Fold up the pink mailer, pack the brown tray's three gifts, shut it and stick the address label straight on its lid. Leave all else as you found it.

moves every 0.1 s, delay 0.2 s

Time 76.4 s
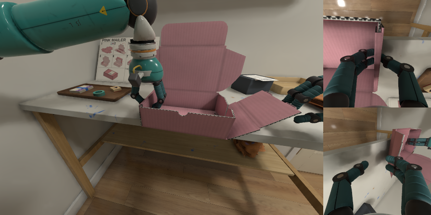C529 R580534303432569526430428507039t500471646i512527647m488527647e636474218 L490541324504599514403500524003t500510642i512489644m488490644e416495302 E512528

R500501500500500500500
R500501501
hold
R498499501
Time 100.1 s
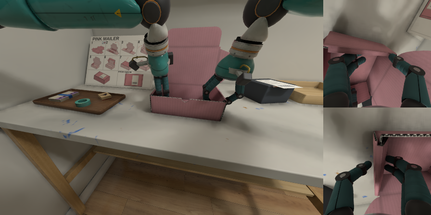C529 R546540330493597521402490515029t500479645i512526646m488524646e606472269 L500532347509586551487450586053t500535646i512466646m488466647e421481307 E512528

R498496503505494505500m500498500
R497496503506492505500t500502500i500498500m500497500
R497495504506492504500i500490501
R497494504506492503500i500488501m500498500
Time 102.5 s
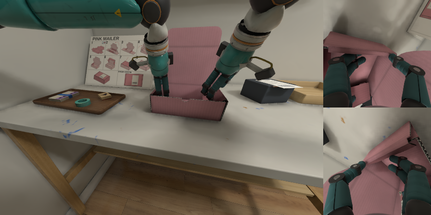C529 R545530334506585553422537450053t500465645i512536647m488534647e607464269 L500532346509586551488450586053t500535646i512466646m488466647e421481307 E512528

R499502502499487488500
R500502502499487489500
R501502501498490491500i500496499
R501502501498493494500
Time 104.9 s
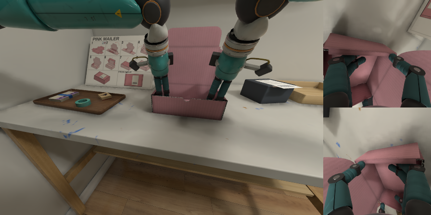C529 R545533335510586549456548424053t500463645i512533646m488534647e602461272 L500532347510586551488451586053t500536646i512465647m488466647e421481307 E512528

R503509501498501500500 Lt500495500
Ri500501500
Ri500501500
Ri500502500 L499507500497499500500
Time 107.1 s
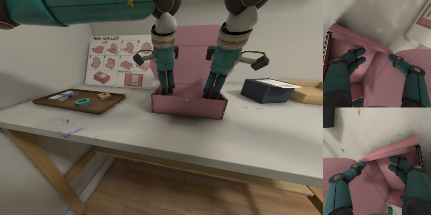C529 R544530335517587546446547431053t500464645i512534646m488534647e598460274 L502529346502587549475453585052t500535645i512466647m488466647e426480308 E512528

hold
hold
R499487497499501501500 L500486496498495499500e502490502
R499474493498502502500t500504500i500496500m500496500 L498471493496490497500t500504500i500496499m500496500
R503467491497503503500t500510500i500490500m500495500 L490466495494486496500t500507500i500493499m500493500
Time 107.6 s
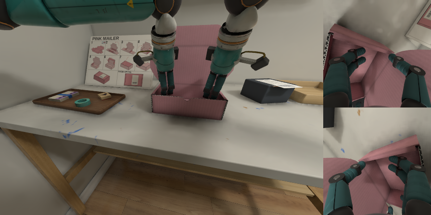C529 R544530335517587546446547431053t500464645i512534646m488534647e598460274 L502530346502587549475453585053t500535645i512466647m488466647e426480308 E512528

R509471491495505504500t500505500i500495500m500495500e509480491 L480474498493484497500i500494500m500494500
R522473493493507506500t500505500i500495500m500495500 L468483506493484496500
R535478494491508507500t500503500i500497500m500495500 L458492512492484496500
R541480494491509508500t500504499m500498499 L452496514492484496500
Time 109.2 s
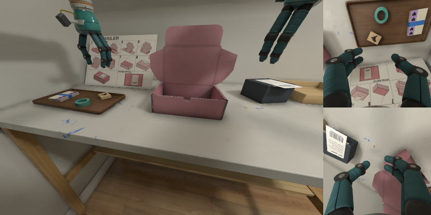C529 R573504327504598519422515440032t500475646i512524646m488524646e616447256 L435511361497600507407495536066t500542645i512459647m488459647e395468297 E512528

hold
L500500500
hold
hold
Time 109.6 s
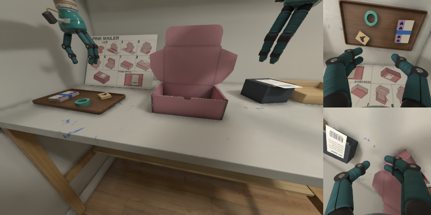C529 R573504327504598519422515440032t500475646i512524646m488524646e616447256 L422510364501600500402501521066t500542645i512459647m488459647e394467297 E512528

hold
hold
L501499501
hold
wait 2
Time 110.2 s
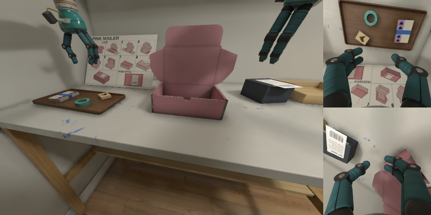C529 R573504327504598519422515440032t500475646i512524646m488524646e616447256 L422509365500600500402500521066t500542645i512459647m488459647e394467297 E512528

L482513497t500505500i500495500m500495500
L464526494
L456532491500499500500
L457531492m500498500
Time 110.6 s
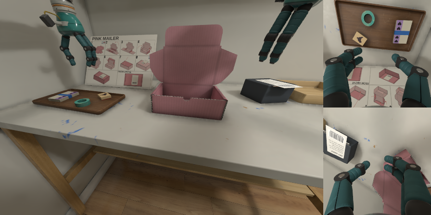C529 R573504327504598519422515440032t500475646i512524646m488524646e616447256 L417513364500600500402500521070t500544645i512457647m488457647e393467296 E512528

L458531492
L461529493
L475518495500499500500
hold
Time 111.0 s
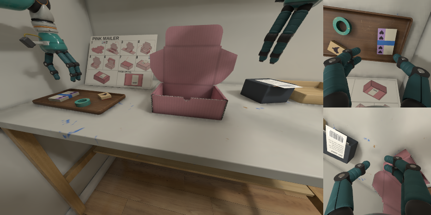C529 R573504327504598519422515440032t500475646i512524646m488524646e616447256 L399527360500600500402500521075t500547645i512455647m488455647e384471288 E512528

hold
hold
L499512498t500499500
L497523496t500495500i500503500m500503500
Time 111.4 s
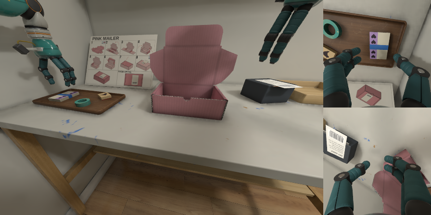C529 R573504327504598519422515440032t500475646i512524646m488524646e616447256 L395530359500600500402500520075t500547645i512455647m488454647e381472286 E512528

L498524497t500498500i500502500m500502500
L499519500t500495500i500504500m500504500
L500515500t500501500i500500499m500501500
L500512500m500499500
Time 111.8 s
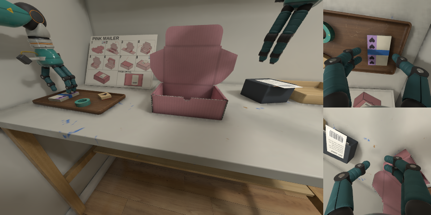C529 R573504327504598519422515440032t500475646i512524646m488524646e616447256 L394538358500600500402500520071t500544645i512456647m488456647e381474285 E512528

L500506500i500499500m500499500
hold
hold
Lt500495500i500505500m500505500
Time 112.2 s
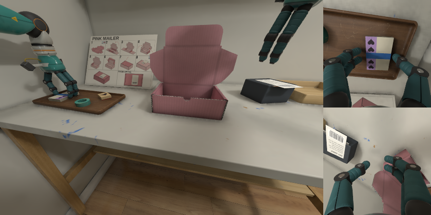C529 R573504327504598519422515440032t500475646i512524646m488524646e616447256 L394542358500600500402500520071t500545645i512456646m488457647e381477285 E512528

hold
Lt500495500i500505500m500505500
Lt500495500i500505500m500505500
Lt500495500i500505500m500505500
Lt500495500i500505500m500505500
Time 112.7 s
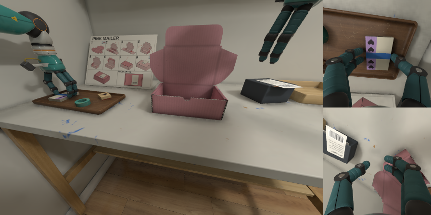C529 R573504327504598519422515440032t500475646i512524646m488524646e616447256 L394542358500600500402500520061t500540645i512461647m488461647e381477285 E512528

Lt500495500i500505500m500505500
Lt500499500i500501500m500501500
Lt500494499i500504499m500504499
Lt500489498i500508499m500508499
Lt500486497i500510498m500510498
Lt500488498
Lt500492499i500507499m500507499
Lt500495500i500504500m500505500
hold
Lt500494499
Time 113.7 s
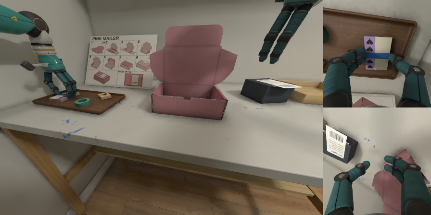C529 R573504327504598519422515440032t500475646i512524646m488524646e616447256 L394542358500600500402500520052t500535646i512466646m488466647e381476285 E512528

hold
L500493500
L500479500
L506469499500501500500t500494499i500505499m500505499
L515468497500503500500t500494499i500506499m500505499
L527476495500505500500t500499501i500502500m500503500
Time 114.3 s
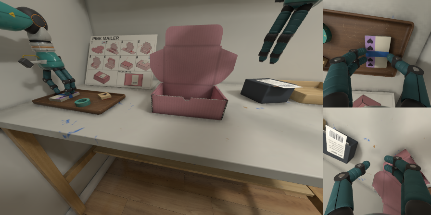C529 R573504327504598519422515440032t500475646i512524646m488524646e616447256 L394538358500600500402500520044t500530645i512469646m488470647e381475285 E512528

L524489496500505500500t500497502i500503501m500504501
L511498498t500498501i500503501m500504501
Lt500495500i500504500m500504500
L500500500500500500500t500494500i500505500m500505500
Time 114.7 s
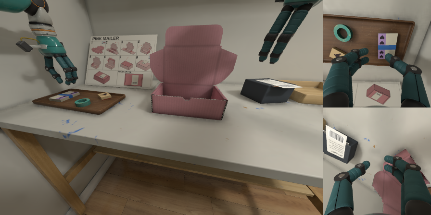C529 R573504327504598519422515440032t500475646i512524646m488524646e616447256 L403528357500600501403499526036t500527645i512473646m488474646e381471285 E512528

Li500505500m500505500
Lt500495500i500505500m500505500
Lt500495500i500505500m500505500
Lt500495500i500505500m500505500
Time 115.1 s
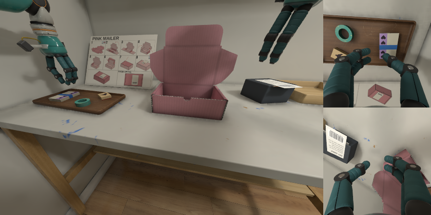C529 R573504327504598519422515440032t500475646i512524646m488524646e616447256 L403528357499600501403499526025t500520646i512478647m488479647e381471285 E512528

Lt500495500i500505500m500505500
Lt500495500i500505500m500505500
Lt500495500i500505500m500505500
Lt500495500i500505500m500505500
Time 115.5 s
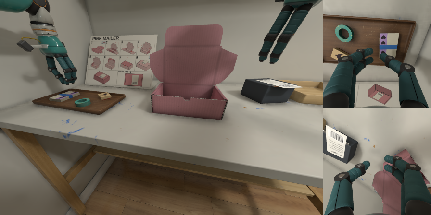C529 R573504327504598519422515440032t500475646i512524646m488524646e616447256 L403528357500600501403499526013t500515646i512484647m488485647e381471285 E512528

Lt500495500i500505500m500506500
L498501500t500508500i500495500m500494500
L494502501500499500500t500518500i500486500m500484500
L491504501500498500500t500525500i500477500m500476500
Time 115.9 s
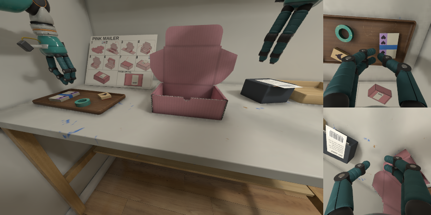C529 R573504327504598519422515440032t500475646i512524646m488524646e616447256 L403528357500600501403499526001t500508646i512489647m488491647e381471285 E512528

L490504501500498500500t500527500i500474500m500473500
L489504502500498500500t500520500i500479500m500479500
L489504502500497500500
L489505502
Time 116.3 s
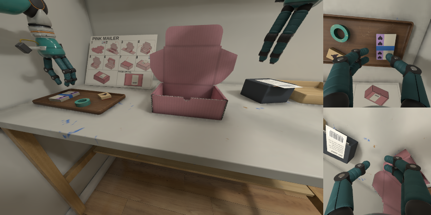C529 R573504327504598519422515440032t500475646i512524646m488524646e616447256 L400529357500600501403499524047t500533646i512469647m488469647e380471285 E512528

L489505502500498500500
L491504501499498499500
L495502500
hold
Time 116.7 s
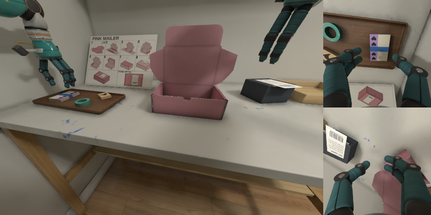C529 R573504327504598519422515440032t500475646i512524646m488524646e616447256 L395531358500600500402500521070t500544646i512457647m488457647e380472285 E512528

hold
L501511501501500501500
L501522501
L501524500
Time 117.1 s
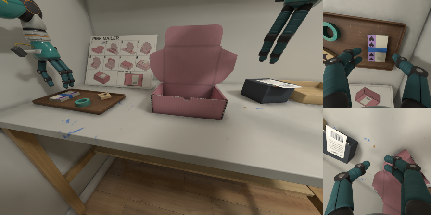C529 R573504327504598519422515440032t500475646i512524646m488524646e616447256 L394531358501600500402501520070t500544646i512457647m488457647e380472285 E512528

L500518500
L500512500
L500508500
L500507500
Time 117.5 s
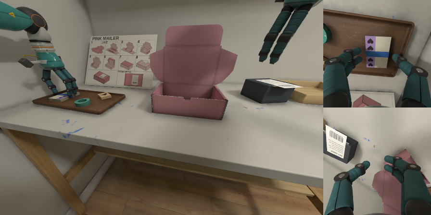C529 R573504327504598519422515440032t500475646i512524646m488524646e616447256 L394540358500600500402500520070t500544646i512457647m488457647e381476285 E512528

L500506501
hold
L500502500
hold
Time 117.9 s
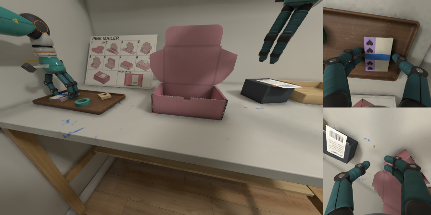C529 R573504327504598519422515440032t500475646i512524646m488524646e616447256 L394543358500600500402500520071t500544646i512457647m488457647e381477285 E512528

Lm500499500
Lm500500499
Lt500495500i500504500m500504500
Lt500489499i500508500m500508500
Lt500485498i500512499m500511499
Lt500486498i500513499m500511499
Lt500488498i500513499m500512499
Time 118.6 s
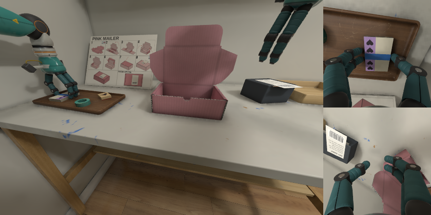C529 R573504327504598519422515440032t500475646i512524646m488524646e616447256 L394543358500600500402500520060t500538645i512460647m488461647e381477285 E512528

L499501500t500488498i500512499m500512499
Lt500487498
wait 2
L499487500
L500472499
L508464499500501500500
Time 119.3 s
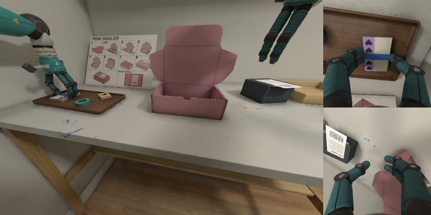C529 R573504327504598519422515440032t500475646i512524646m488524646e616447256 L394543358500600500402500520053t500534645i512464647m488464647e381477285 E512528

L518468497500504500500
L533479494500507500500
L546490492499509500500
L552495491499510500500
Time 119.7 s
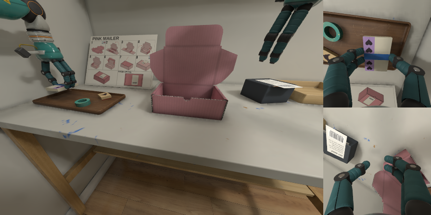C529 R573504327504598519422515440032t500475646i512524646m488524646e616447256 L398530358500600501403500522053t500535645i512464647m488465647e381472285 E512528

L553496491500511500500
L552496491500511500500
L552496491500510500500
L553496491500510500500
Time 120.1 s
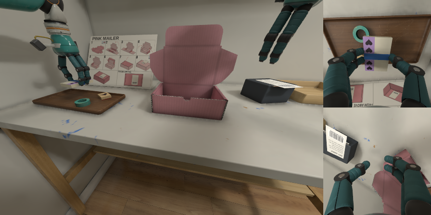C529 R573504327504598519422515440032t500475646i512524646m488524646e616447256 L419527354500600501407499537053t500535645i512464647m488465647e384472288 E512528

L553496491499511500500
L552496492499511500500
L552496492500510499500
L552496491500510499500
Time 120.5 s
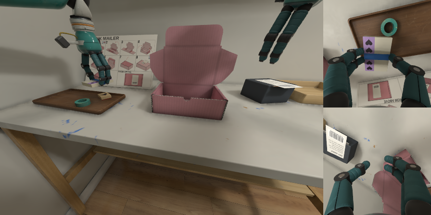C529 R573504327504598519422515440032t500475646i512524646m488524646e616447256 L442525350499600500414499551053t500535645i512464647m488465647e393475295 E512528

L552496491500511500500
L552497492500511500500
L552498492500510500500
L553499491500510500500
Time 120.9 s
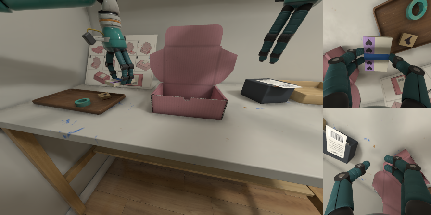C529 R573504327504598519422515440032t500475646i512524646m488524646e616447256 L465523346500600500423500564053t500535645i512464647m488465647e406477302 E512528

L553500491500511500500e540491512
L552502492500511500500e540490510
L552502492500510499500
L552503491500510499500
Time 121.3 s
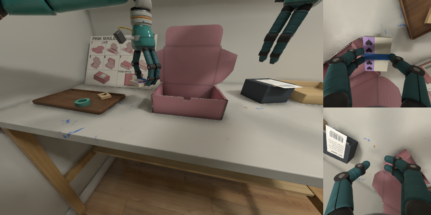C529 R573504327504598519422515440032t500475646i512524646m488524646e616447256 L488523342499600500434500575053t500535645i512464647m488465647e423476308 E512528

L549501492501510500500
L531501495500507500500
hold
hold
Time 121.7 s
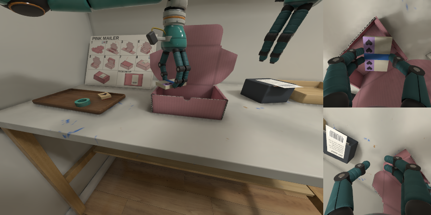C529 R573504327504598519422515440032t500475646i512524646m488524646e616447256 L510524339500600500447500585053t500535645i512464647m488465647e442475310 E512528

L499500500
L500502501
L500513503
L500526506
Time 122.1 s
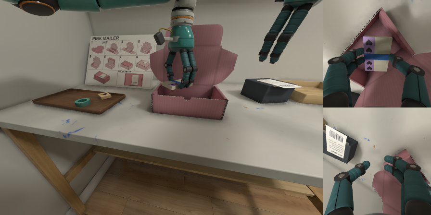C529 R573504327504598519422515440032t500475646i512524646m488524646e616447256 L513524338500600500449500586053t500535645i512464647m488465647e445475310 E512528

L500531507
L500528506
L500524503
L500521501501500500500
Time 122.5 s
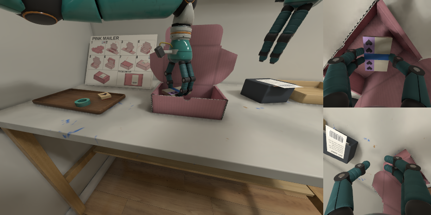C529 R573504327504598519422515440032t500475646i512524646m488524646e616447256 L513531340500600500449500586053t500535645i512464647m488465647e445479310 E512528

L500515501
L500510500t500490498i500508499m500508499
L500505500t500497500i500503500m500503500
Lt500501500i500499500m500499500
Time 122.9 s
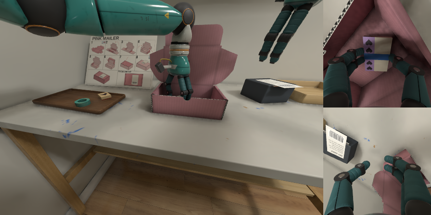C529 R573504327504598519422515440032t500475646i512524646m488524646e616447256 L513542341500600500448500586053t500535645i512464647m488465647e446483309 E512528

Lt500502500i500498500m500498500
Lt500503500i500496500m500496500
Lt500503500i500496500m500496500
Li500496500m500496500
Li500497500m500496500
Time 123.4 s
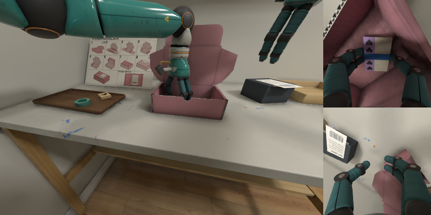C529 R573504327504598519422515440032t500475646i512524646m488524646e616447256 L513543341500600500448500586059t500538646i512462647m488463647e446484309 E512528

hold
Li500498500
Lm500498500
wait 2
L500489500
L500476499
L500466497t500501500i500502500m500502500
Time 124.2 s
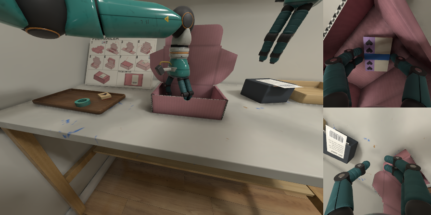C529 R573504327504598519422515440032t500475646i512524646m488524646e616447256 L513543341500600500448500586064t500540646i512458647m488458646e446484309 E512528

L497463494
L488463494500498500500
L477468495500496500500
L462481498499493500500
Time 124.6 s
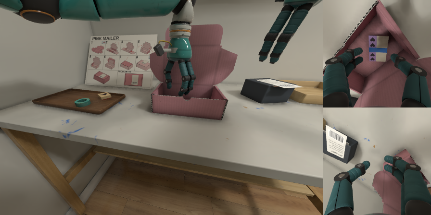C529 R573504327504598519422515440032t500475646i512524646m488524646e616447256 L512528340500600501448499585064t500540646i512460647m488459646e444478310 E512528

L450495500499491500500
L445502501499490500500
L445502502500490500500
L445502502500490500500t500496500i500503500m500503500
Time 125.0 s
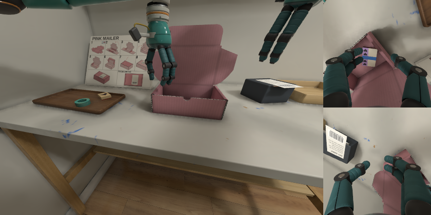C529 R573504327504598519422515440032t500475646i512524646m488524646e616447256 L494522339500600501439500579064t500541646i512460647m488460646e429474310 E512528

L445504502499490500500t500499500i500502500m500502500
L445506502499490500500t500495500i500504500m500504500
L445507502500491500500t500501500i500501500m500501500
L446508502500491500500
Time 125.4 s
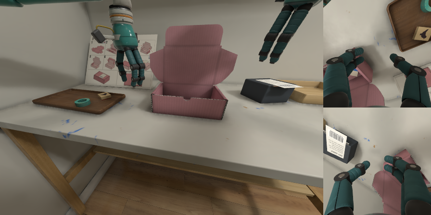C529 R573504327504598519422515440032t500475646i512524646m488524646e616447256 L470523340500600501427500569060t500539646i512462647m488461646e408474304 E512528

L446508502500490501500i500499500m500499500
L446508503500490501500
L446508502499490500500
L445508502499490500500
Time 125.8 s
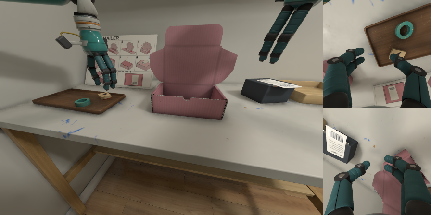C529 R573504327504598519422515440032t500475646i512524646m488524646e616447256 L446527341500600501418499558060t500539646i512463647m488462646e391473294 E512528

L449508502500491500500
L469505501501494500500
L490501501
hold
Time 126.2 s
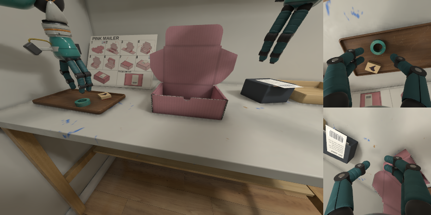C529 R573504327504598519422515440032t500475646i512524646m488524646e616447256 L424530342500600500411500546060t500539646i512462647m488462646e379469283 E512528

L500500500
L500503499t500501500i500498500m500498500
L503513499499500500500
L507523498
